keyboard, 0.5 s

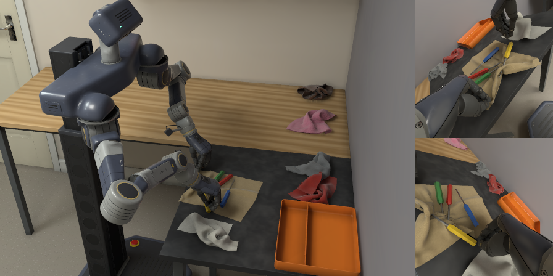R -11 1078 1269, -1 100 3, 98 0 22, 0, tips 15 42 124, 21 51 125, 4 50 125, -12 51 122, -28 53 109. L -49 1102 1514, -5 100 -7, -84 0 55, 0, tips 16 -45 124, 24 -50 126, 4 -46 125, -13 -47 122, -27 -49 109. Base. Camera 1129, -1 54 84, 100 1 0

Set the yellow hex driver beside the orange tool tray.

R> a1 f4 w9 z26 thumb -1 -21 1 index 1 19 1 middle 0 19 1 ring 0 15 0 little -1 15 0
